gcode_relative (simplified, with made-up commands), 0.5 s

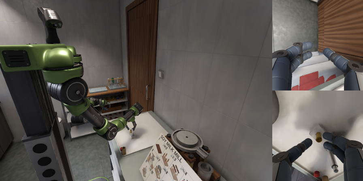R 468 107 67, 1 -1 -100, 81 -59 1, 22, tips 0 -20 145, 12 19 147, -12 19 147. L 357 578 71, 48 36 -80, 87 -9 48, 22, tips 0 20 145, 12 -19 146, -12 -18 147. Base. Camera 152 -795 805, 36 86 -36, 92 -39 -1

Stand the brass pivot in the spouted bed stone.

T1 G91 G1 X0.0 Y0.3 Z-7.9 A0.0 B0.0 C0.0 S14.4
T1 M100 (thumb) 0.0 3.5 -0.2
T1 M100 (index) 0.0 -4.9 -0.2
T1 M100 (middle) 0.0 -4.9 -0.2
T2 G91 G1 X0.0 Y0.0 Z0.0 A0.0 B0.0 C0.0 S22.1
